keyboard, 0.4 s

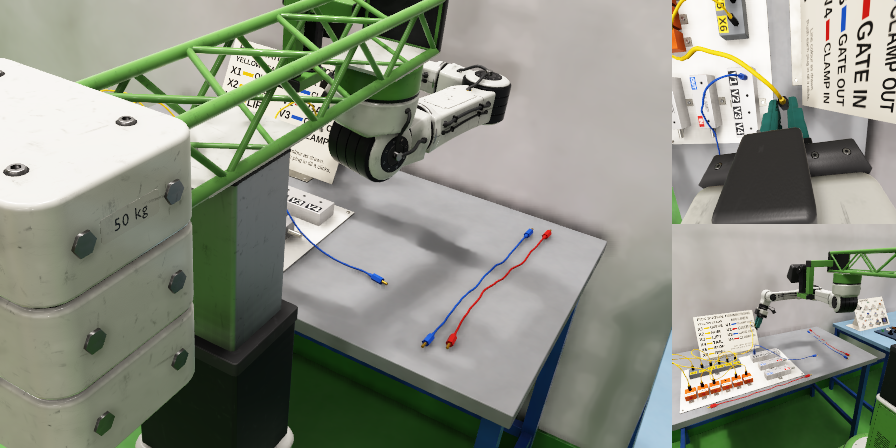R 30 759 1719, -38 91 18, 41 -1 91, 15. Base. Camera 1813, 4 53 85, 100 -8 0

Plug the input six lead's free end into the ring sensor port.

> a97 r59 s17 i4 e5 j7 x15
